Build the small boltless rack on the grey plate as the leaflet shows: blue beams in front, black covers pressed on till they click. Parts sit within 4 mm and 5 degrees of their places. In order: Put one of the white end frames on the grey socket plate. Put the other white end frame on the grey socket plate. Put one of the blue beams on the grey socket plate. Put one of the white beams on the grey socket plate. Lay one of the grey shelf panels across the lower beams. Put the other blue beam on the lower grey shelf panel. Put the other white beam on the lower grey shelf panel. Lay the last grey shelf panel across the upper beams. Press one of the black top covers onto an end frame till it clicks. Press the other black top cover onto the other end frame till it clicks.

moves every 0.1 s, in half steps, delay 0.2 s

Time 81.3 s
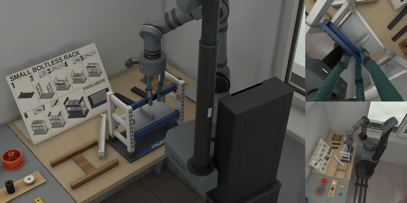C537 R504774622500600500437500578033e557674615

R504498493500504500500
R507500496500504500500
R507500496
R508498493
R511498488500498500500
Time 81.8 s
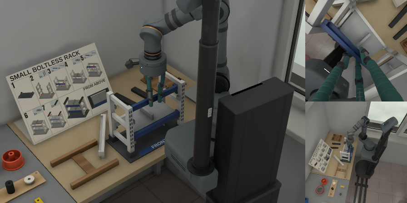C537 R505774620501600500439501579033e557674615

R510500486500496500500
R509502487498494501500
R504508493
R501514498
R500518500
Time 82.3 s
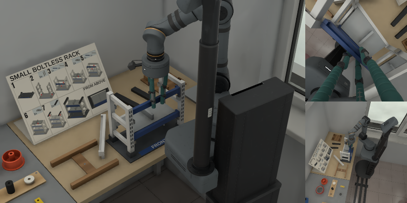C537 R507774617501600499437501578032e560674614

R500520500
R500516500
R500510500
R500504500
hold
